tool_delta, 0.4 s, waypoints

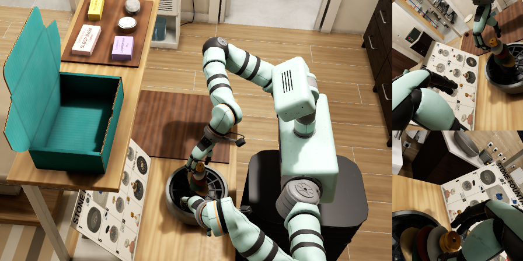R 61 1144 782, 0 100 0, -81 0 -58, 40, tips 12 13 105, 20 66 105, 6 65 106. L 48 1033 539, 0 100 0, 59 0 -81, 81, tips 13 10 103, 18 -89 104, 3 -90 105. Base. Camera 1345, 3 78 63, 100 -4 0

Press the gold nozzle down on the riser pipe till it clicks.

R500500500500500500482t500510500i500491500m500489500 L500500500500500500500 B500500500
